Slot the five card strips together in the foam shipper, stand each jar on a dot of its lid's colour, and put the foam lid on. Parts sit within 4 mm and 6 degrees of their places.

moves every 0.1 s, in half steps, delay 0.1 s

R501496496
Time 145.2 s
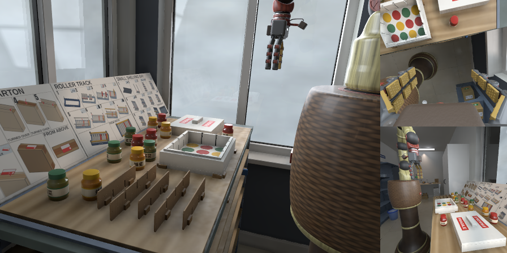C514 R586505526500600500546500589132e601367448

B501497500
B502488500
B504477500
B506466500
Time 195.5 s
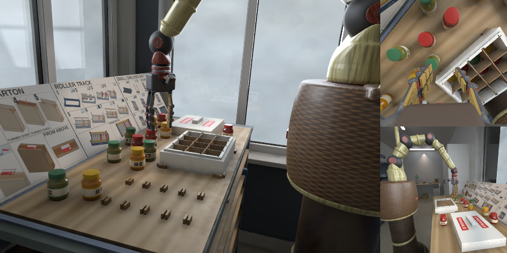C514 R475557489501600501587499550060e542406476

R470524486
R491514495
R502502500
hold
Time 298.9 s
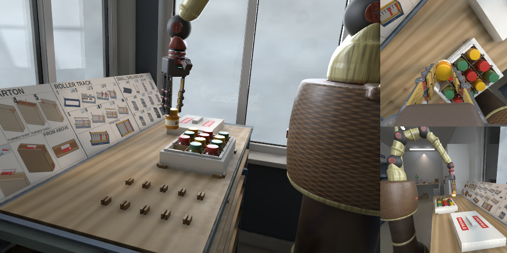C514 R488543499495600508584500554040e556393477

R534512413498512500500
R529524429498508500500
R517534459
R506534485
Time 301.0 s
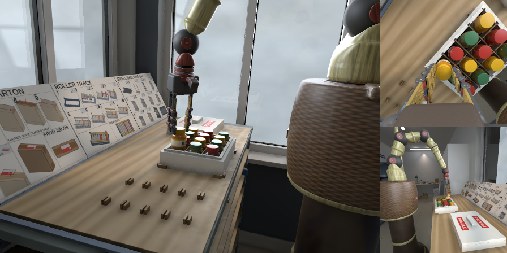C514 R495556479496600508589500546040e552398467

R504544499
R502532502
R504520501
hold
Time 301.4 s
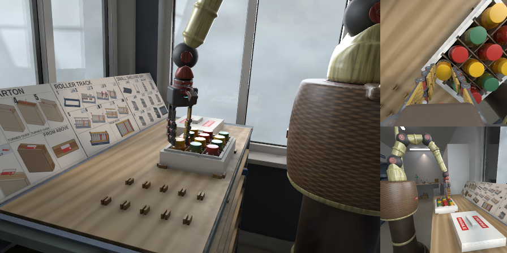C514 R495566479496600508589500546040e548405467

hold
R504498499
hold
hold
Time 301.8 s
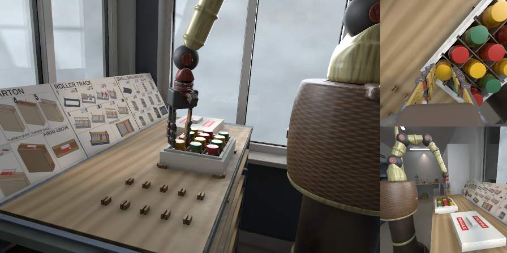C514 R495567479496600508589500546040e547406467

R504500499
hold
hold
R502496502
hold
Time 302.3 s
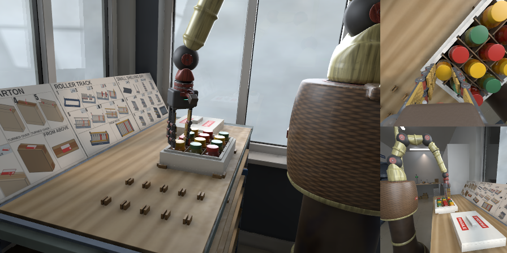C514 R495567479496600508589500545040e547406467

hold
hold
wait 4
R502496502500500500512
hold
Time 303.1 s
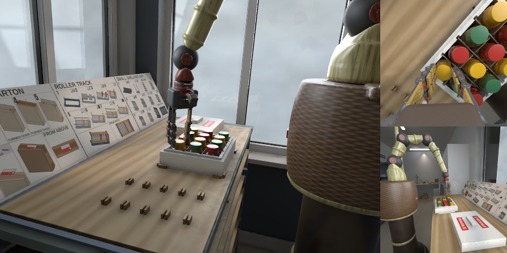C514 R495567479496600508589500546040e547406468

hold
hold
R504498499
hold
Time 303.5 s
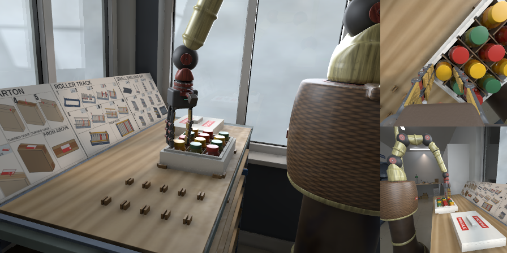C514 R495567479496600508589500546052e547406468

R504492499
R502472500
R504452501
R513444508
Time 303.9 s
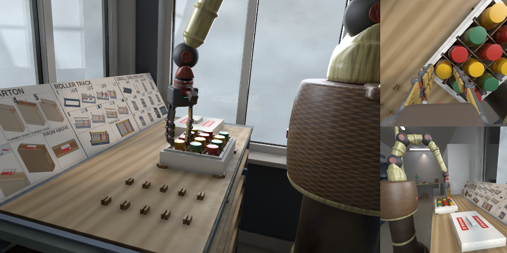C514 R495564479496600508589500546052e548404467

R527448521500504500495
R552460543498516498500
R575474562496534499500
R593488574494552499500
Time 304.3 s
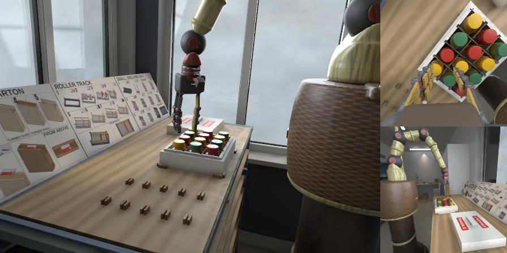C514 R503555485497600507592500538052e555395470

R599494577494564497500
R600498579494568497500
R597500578494566499500
R593504572496554499500
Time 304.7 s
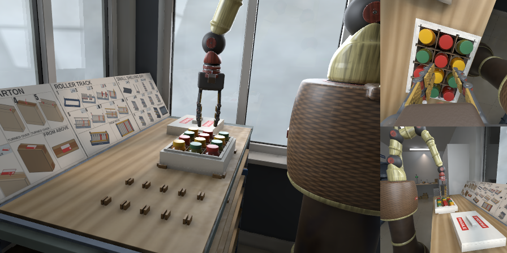C514 R523554501499600502600501493047e565391481

R579508562498538498500
R556514543500520498500
R534516526
R515510510
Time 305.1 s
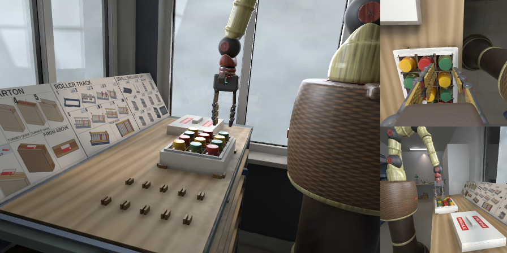C514 R538557513500600499595500469047e572390492

hold
hold
hold
hold
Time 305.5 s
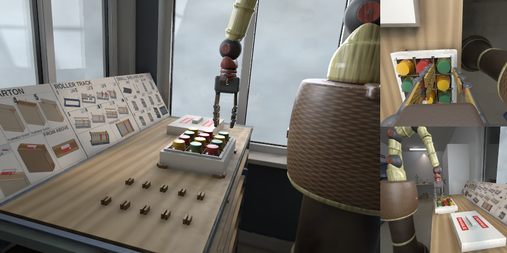C514 R539558514500600500595500470047e572391493

hold
hold
R500496502
hold
hold
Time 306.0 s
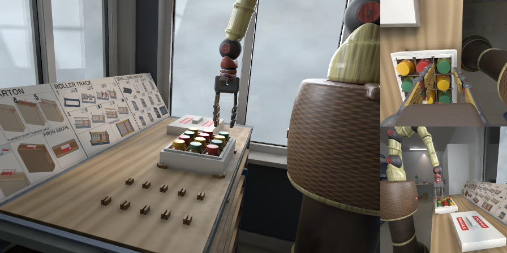C514 R538557514500600500595500470047e572391493

R504500499
R506518499
R506536499
R504540501
R504532501500500502484
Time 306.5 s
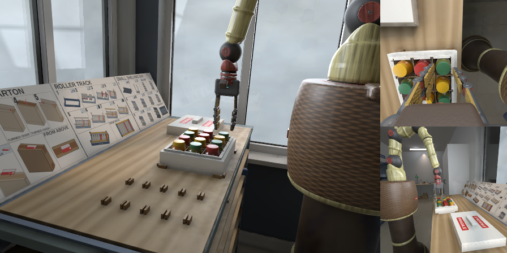C514 R539562514500600500595500470047e570395494

R504518499
hold
R502496500
hold
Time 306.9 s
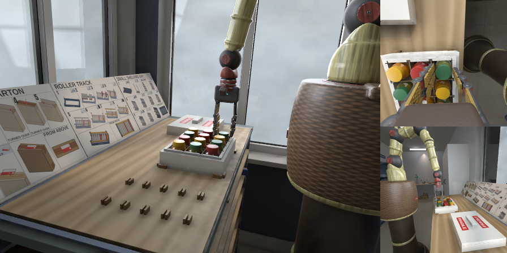C514 R539567514500600500595500470047e568398496

hold
hold
hold
hold
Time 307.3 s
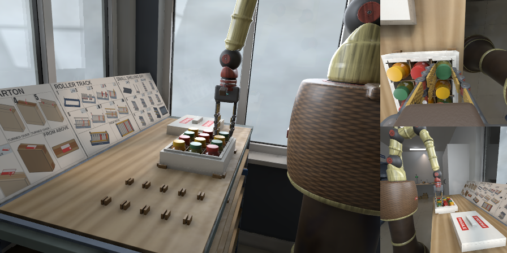C514 R539566514500600500595500470040e568398496

R502494500
R500492500
R498494500
R496496501
R498500500
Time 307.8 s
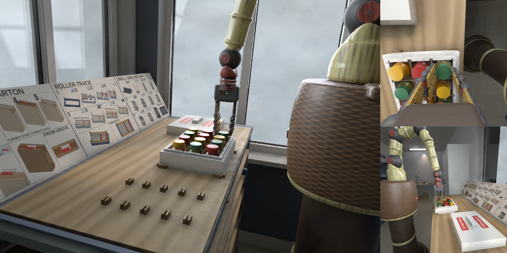C514 R538566514500600500595500470040e568398496

R500502500
hold
hold
R502496500
hold
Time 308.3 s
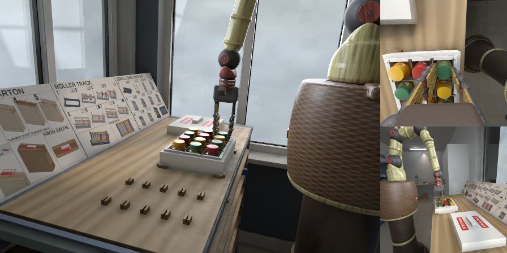C514 R538567514500600500595500470040e567399496

hold
hold
R502498500500500500510
R502498500500500500507
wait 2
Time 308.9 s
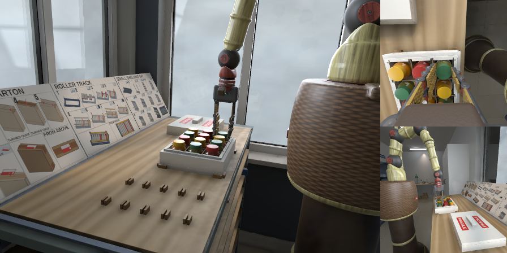C514 R538566514500600500595500470040e567399496

hold
hold
R504488501
R504466501
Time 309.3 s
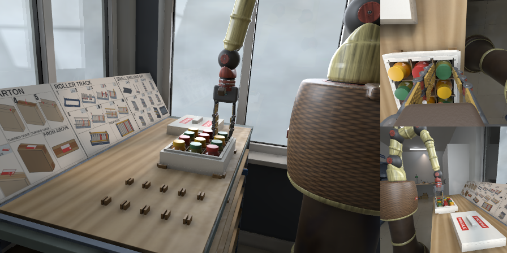C514 R538567514500600500595500470047e567399496

R503446504
R499438510
R494444529498500500497
R481458565
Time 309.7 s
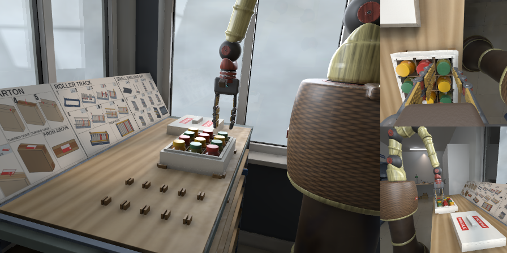C514 R538558514500600500595500470047e572392493

R475476596500502498500
R470490617
R469496625
R469498625500502500500
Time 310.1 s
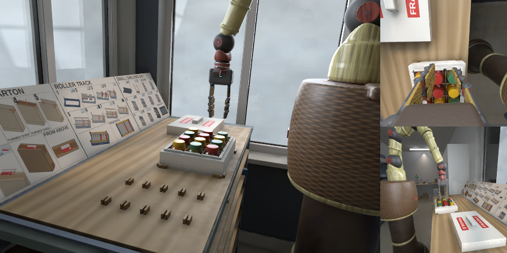C514 R533552533500600500595500469044e573392501

R468496623
R468496623502502502500
R468496623
R468498623
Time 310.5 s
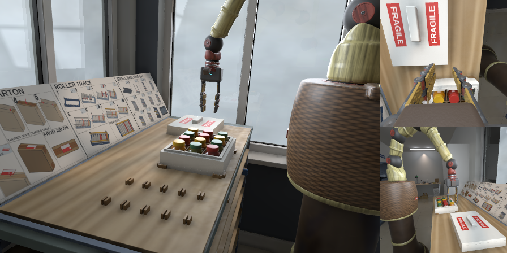C514 R526552560500600499595499468044e571400515

R468500619502502500500
R469504611
R474508592
R484514561504500501500
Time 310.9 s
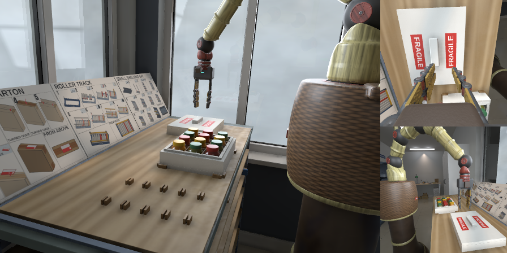C514 R519553586501600498594499467044e569412528

R492514531
R497506508
hold
hold
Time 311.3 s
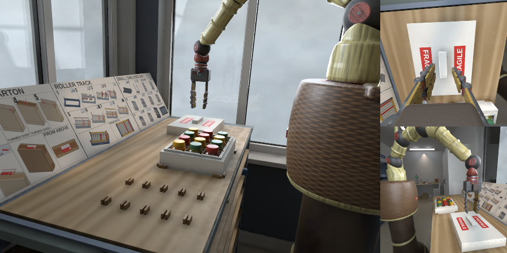C514 R516556595500600499594499467044e567419533

hold
hold
R499498494
R497496494
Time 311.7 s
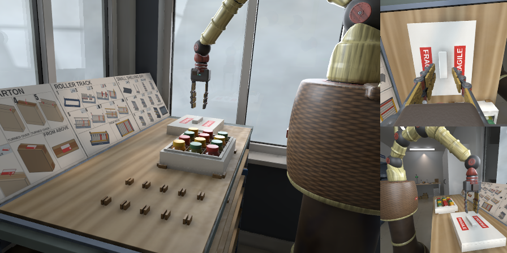C514 R516556595500600500594500467044e567419532

R499496494
hold
hold
R502522498
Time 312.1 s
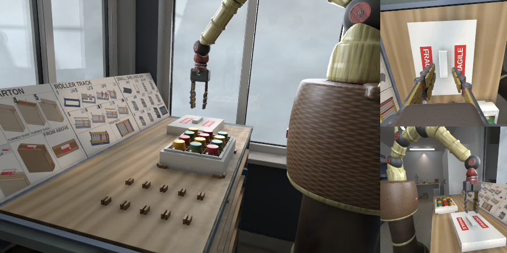C514 R516556594500600500594500467044e567418532

R502548498500500500494
R503562495
R502556498
R502548498
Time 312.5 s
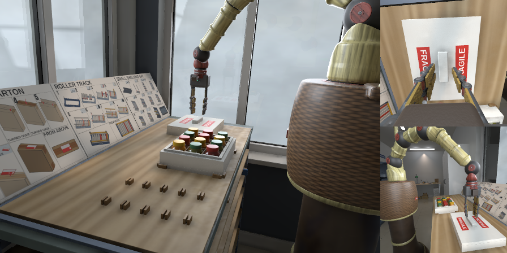C514 R516564595500600500594500467044e566425534

R501538496
R501518496
hold
hold
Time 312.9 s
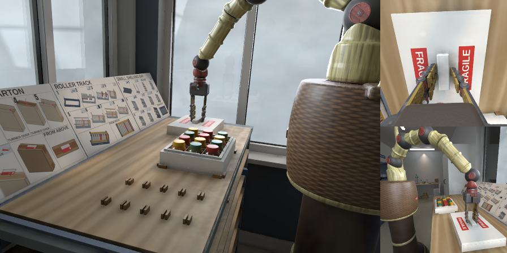C514 R516573594500600500594500467038e564431536

R502496498500498500489
hold
hold
hold
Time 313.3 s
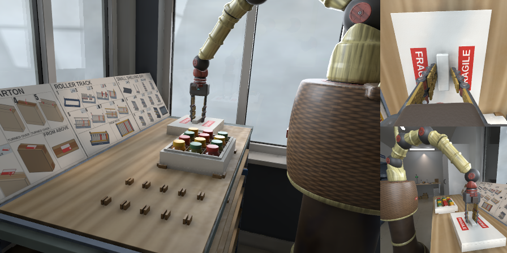C514 R516573595500600500595500468038e564431536

hold
hold
hold
hold
hold
